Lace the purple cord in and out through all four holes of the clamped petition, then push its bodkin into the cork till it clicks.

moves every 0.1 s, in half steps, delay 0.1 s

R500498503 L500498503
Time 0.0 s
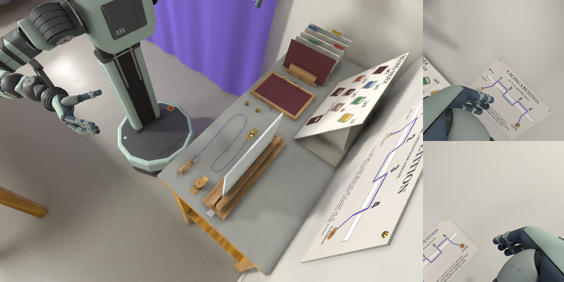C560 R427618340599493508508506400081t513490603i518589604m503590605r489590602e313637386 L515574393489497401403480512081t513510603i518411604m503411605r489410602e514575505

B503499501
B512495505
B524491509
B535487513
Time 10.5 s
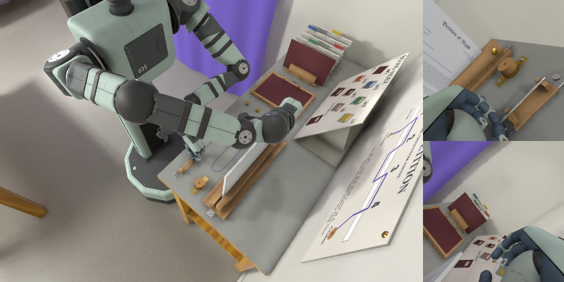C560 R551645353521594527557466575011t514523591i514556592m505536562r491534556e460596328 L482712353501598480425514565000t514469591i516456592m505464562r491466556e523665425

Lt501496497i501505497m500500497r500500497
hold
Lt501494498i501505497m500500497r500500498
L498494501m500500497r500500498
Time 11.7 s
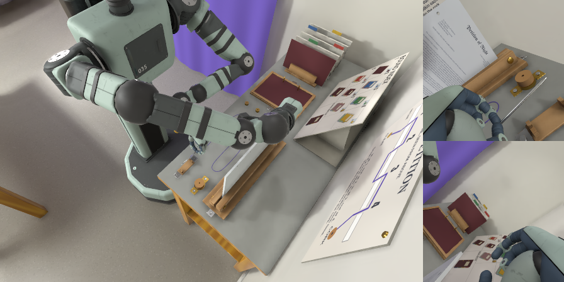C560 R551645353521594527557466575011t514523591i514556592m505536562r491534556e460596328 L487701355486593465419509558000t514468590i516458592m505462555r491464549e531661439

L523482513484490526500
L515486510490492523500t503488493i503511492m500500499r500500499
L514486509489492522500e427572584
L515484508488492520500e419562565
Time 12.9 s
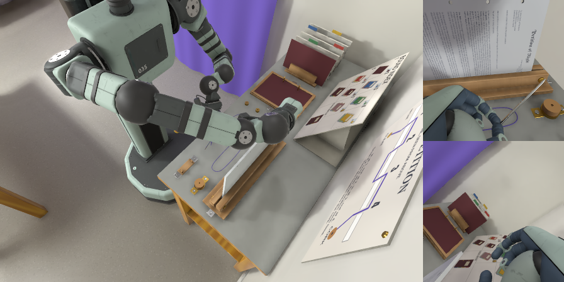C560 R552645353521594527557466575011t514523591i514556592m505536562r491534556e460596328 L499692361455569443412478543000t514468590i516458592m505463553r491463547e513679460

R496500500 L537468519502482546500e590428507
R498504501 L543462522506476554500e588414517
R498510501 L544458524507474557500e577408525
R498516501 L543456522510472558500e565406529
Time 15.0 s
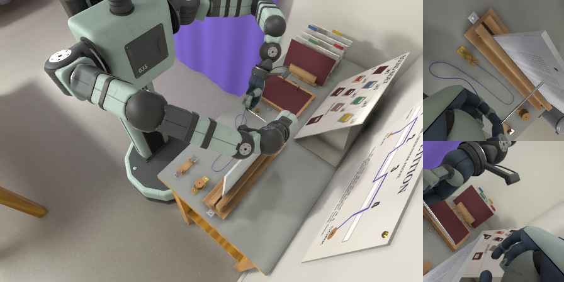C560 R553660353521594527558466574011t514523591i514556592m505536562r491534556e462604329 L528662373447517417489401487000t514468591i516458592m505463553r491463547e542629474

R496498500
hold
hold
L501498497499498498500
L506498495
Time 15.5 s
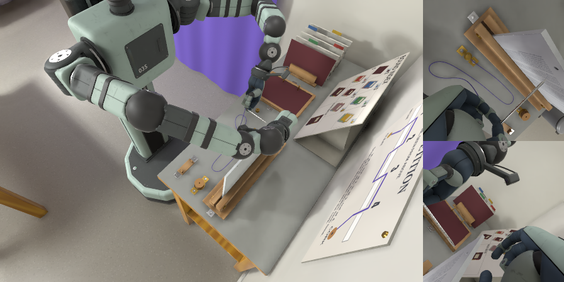C560 R553660353521594527558466574011t514523591i514556592m505536562r491534556e462604329 L528662373447517417488401487000t514468591i516458592m505463553r491463547e542629474

L511496492499498498500
L513496491
L512498489499500498500
L511500490
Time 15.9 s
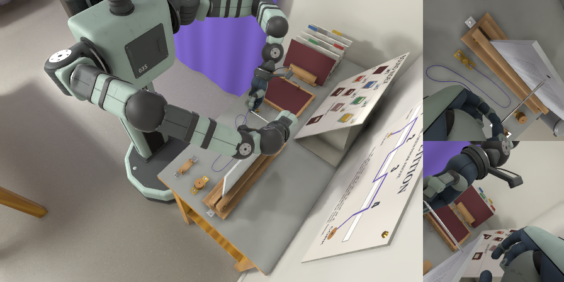C560 R553660353521594527558466574011t514523591i514556592m505536562r491534556e462604329 L531661371448517416488401488000t514468591i516458592m505463553r491463547e543629473

L511500487498500496500
L514500484497500495500
R492504502 L522504477493500490500
R488508507 L531506473488498486500
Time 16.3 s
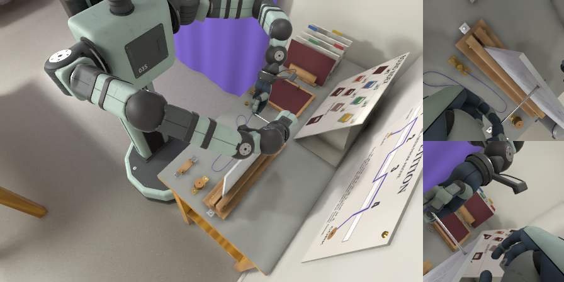C560 R552660354521594527558466574011t514523591i514556592m505536562r491534556e462604328 L535662368448516416484402491000t514468591i516458592m505463553r491463547e543629470

R484512508 L533504469489498488500
R484514508500502500500 L532500470493500490500
R489508506 L527496474495500494500
L518496482
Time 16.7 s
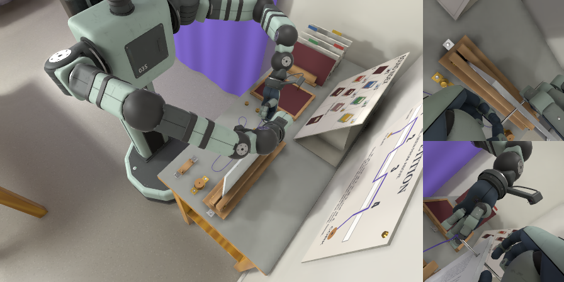C560 R550663355521594527558466574011t514523591i514556592m505536562r491534556e461602328 L542662361450514415477403497000t514468591i516458592m505463553r491463547e544630466

L509496491
hold
L497498499
hold
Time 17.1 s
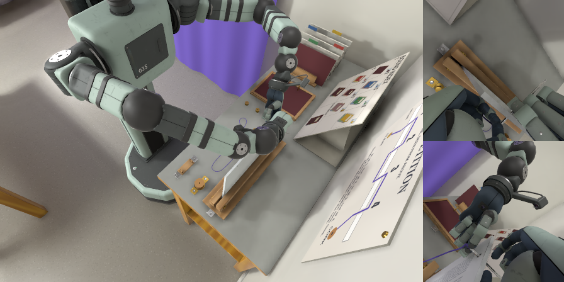C560 R550663355521594527558466574011t514523591i514556592m505536562r491534556e461602328 L544662360450514415477403498000t514468591i516458592m505463553r491463547e544630464

hold
R496500500
hold
hold
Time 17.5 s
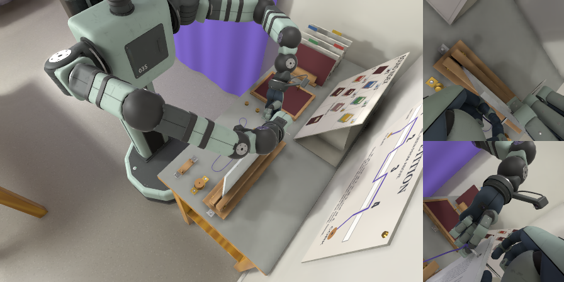C560 R550663355521594527558466574011t514523591i514556592m505536562r491534556e461602328 L544662360450514415477403498000t514468591i516458592m505463553r491463547e544630464

hold
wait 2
R495498498t500502500i500498500
Rt500505500i500495500
hold
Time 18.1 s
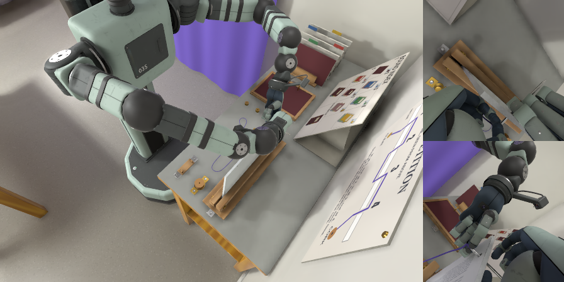C560 R550663355521594527558466574009t514524591i514555592m505536562r491534556e461602328 L544662360450514414477403498000t514468591i516458592m505463553r491463547e544630464

R496498500i501495500
Ri501495500
Rt500501500i500495500
Rt500502500i500495500
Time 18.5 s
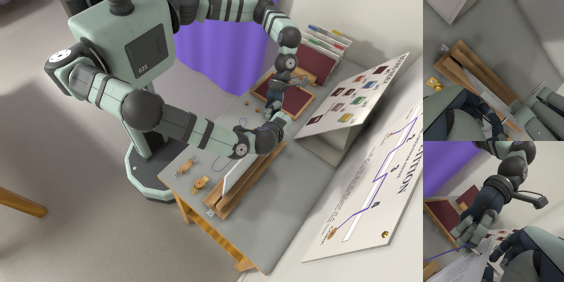C560 R550663355521594527558466574002t514528591i516548592m505536562r491534556e461602327 L544662360450514414477403497000t514468591i516458592m505463553r491463547e544630464

Rt500503500i500495500
Rt500504500
Rt500504499i500500499
Rt500504500
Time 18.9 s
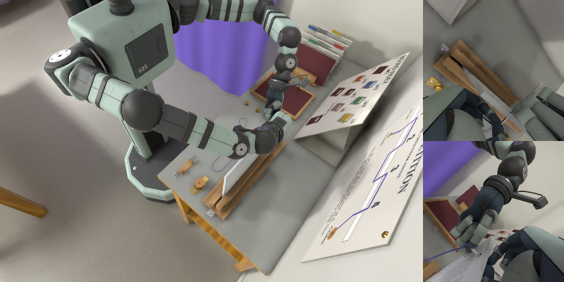C560 R550663355521594527558466574000t514531591i516545593m505536562r491534556e461602328 L544662360450514414477403498000t514468591i516458592m505463553r491463547e544630464

Rt500504500
R496498500t500504500
Rt501500499i501497499r500500499
Rt501501498i501496498m500500499
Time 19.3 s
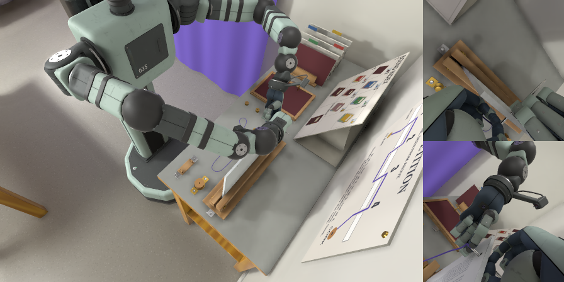C560 R550663355521594527558466574000t514535591i515547592m505537562r491534556e461602327 L544662360450514415477403497000t514468591i516458592m505463553r491463547e544630464

Rt500500499i500499499
Rt499500500i499501500m500500501r500500501
Ri499502500m500500501r500500501 Lt503487492
Rt500499500
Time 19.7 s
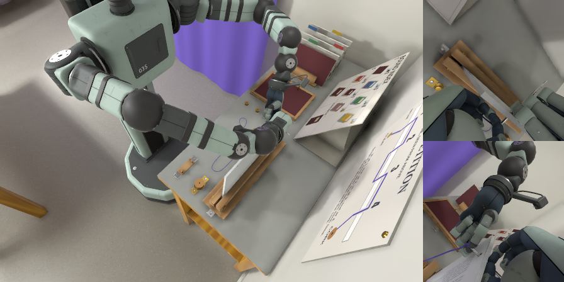C560 R550663355521594527558466574000t514534590i515546592m505537562r491534555e461602327 L544662360450514414477403498000t514468591i516458592m505463553r491463547e544630464

Rt500496500i499504500
Rt500492500i499506500
Rt500490501i499508500
hold
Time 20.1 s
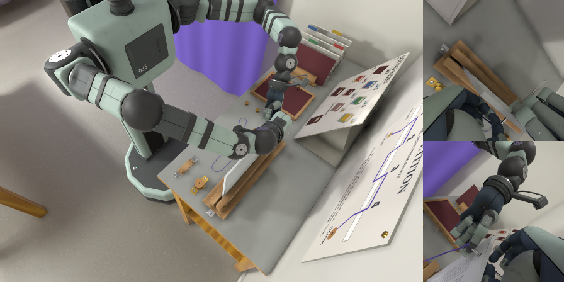C560 R550663355521594527558466574003t514529590i515552592m505537563r491534556e461602327 L544662360450514414477403498000t514468591i516458592m505463553r491463547e544630464

Rt501496500i500503500
Rt500499500
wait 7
R502500499t500504500i500496500
R508502498500502500500t500505500i500495500
